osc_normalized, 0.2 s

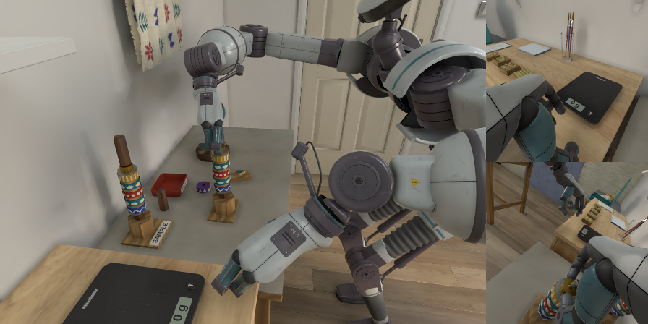R 625 178 219, -9 0 -100, -2 100 0, 14, tips 24 33 134, 26 81 136, 9 54 93. L 544 557 183, 37 -33 -87, -66 -75 1, 36, tips 23 -19 141, 23 -97 143, 8 -54 93. Camera 516 907 605, 5 -86 -50, -100 -5 -2

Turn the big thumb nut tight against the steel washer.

[0.000, -0.001, 0.000, -0.007, -0.005, -0.280, 0.77, 0.000, 0.007, -0.009, -0.002, -0.004, -0.010, 0.000, 0.000, 0.000, 0.000, -0.001, 0.000, 0.000, 0.000, 0.000, 0.39, 0.000, 0.000, 0.000, 0.000, 0.000, 0.000, 0.000, 0.000, 0.000]
